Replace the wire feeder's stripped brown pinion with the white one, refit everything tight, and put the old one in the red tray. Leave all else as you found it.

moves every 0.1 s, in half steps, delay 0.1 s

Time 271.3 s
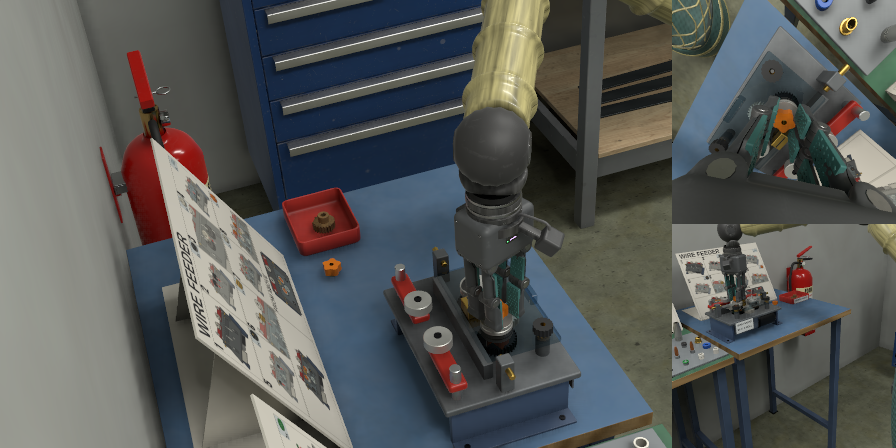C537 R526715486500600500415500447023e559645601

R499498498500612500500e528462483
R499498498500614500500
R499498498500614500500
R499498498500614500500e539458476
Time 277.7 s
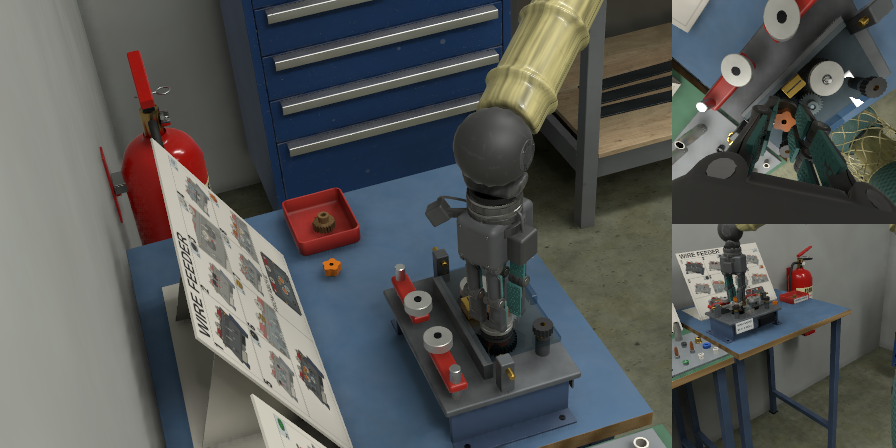C537 R526715486500600500570500572024e590616578

hold
hold
hold
R500500500500500500500
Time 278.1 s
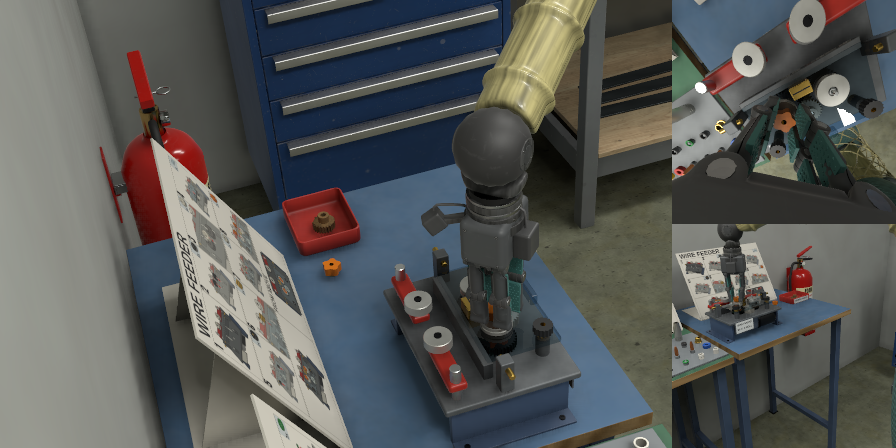C537 R526715486501600500549500587023e587618581

hold
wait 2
R500500500500500500512
R500500500500498500500
R500500500501496502500
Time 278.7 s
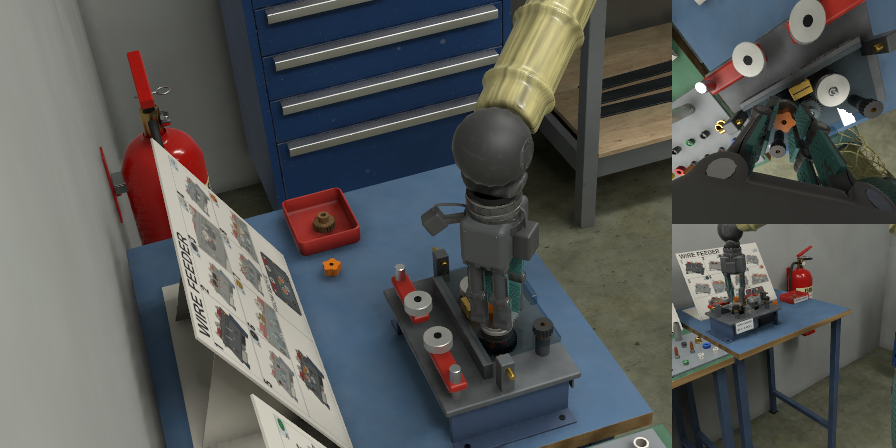C537 R526715486501600500549500587025e587618581

hold
hold
hold
hold
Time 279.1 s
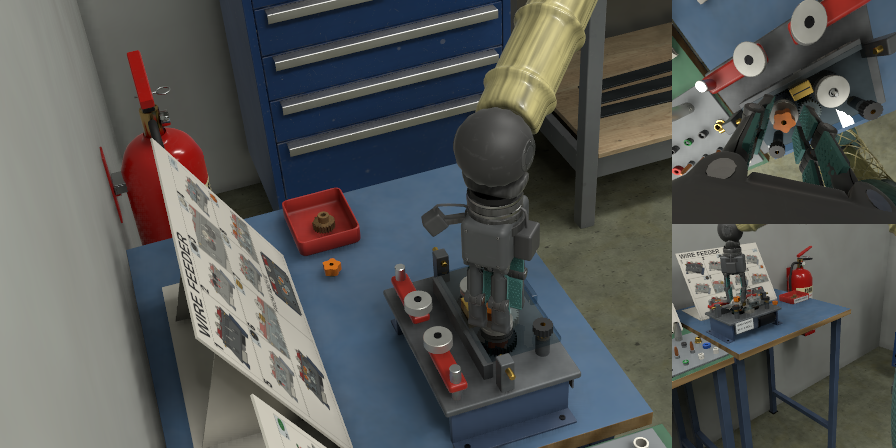C537 R526715486500600500547500588036e587618581

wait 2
R500480500
R497460503500496500505
R482460522500478500500
R462472545500456500500
